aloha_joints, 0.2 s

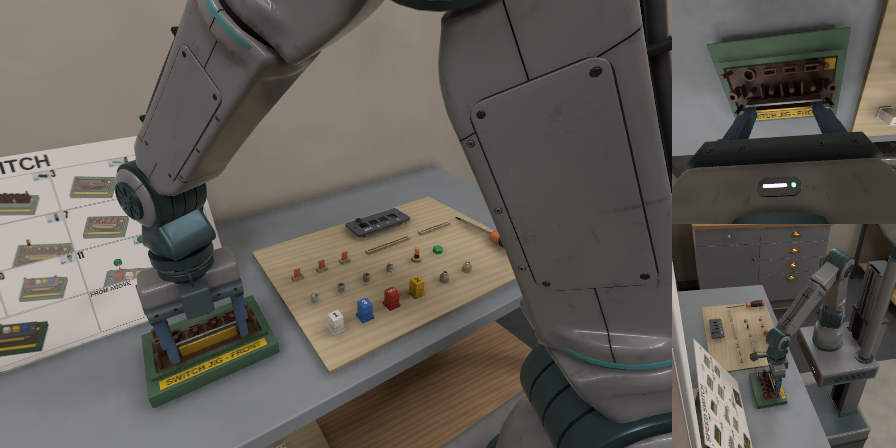R joints -62 20 -28 113 12 49 28, 409 275 900, -1 0 -100, -1 -100 0, 81. Torso joints 431. Camera 14 280 1270, 77 -41 -49, -49 -87 -4
[-1.076, 0.353, -0.482, 1.981, 0.216, 0.859, 0.489, 0.73, 0.431]

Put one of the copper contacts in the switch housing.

[-1.079, 0.325, -0.486, 1.960, 0.195, 0.904, 0.495, 0.73, 0.431]
